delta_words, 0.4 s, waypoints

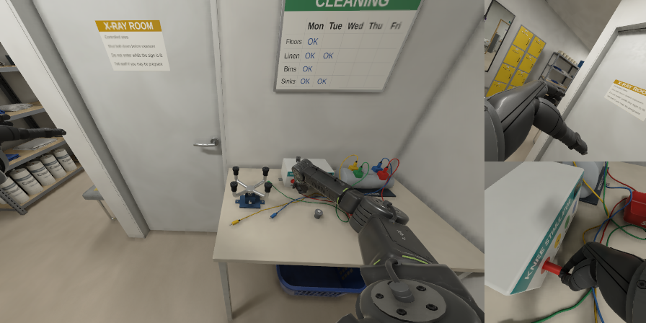R 269 566 630, -39 78 49, 88 46 -3, 0, tips 7 39 102, 15 41 104, 5 37 55, -8 35 50, -18 34 45. L -402 112 293, 2 18 98, 97 23 -6, 81, tips 13 10 103, 18 -89 104, 3 -89 105, -11 -90 102, -24 -88 86. Base. Head -28 33. Camera 604, 0 55 84, 100 0 0

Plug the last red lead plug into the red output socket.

R right 9 up 28 near 17 tipaway 2 ccw 8 tipright 1 open 14t506482503i497517501m500499507r500499506l500499504 L up 1 near 2 tipaway 0 B500500500 E501501
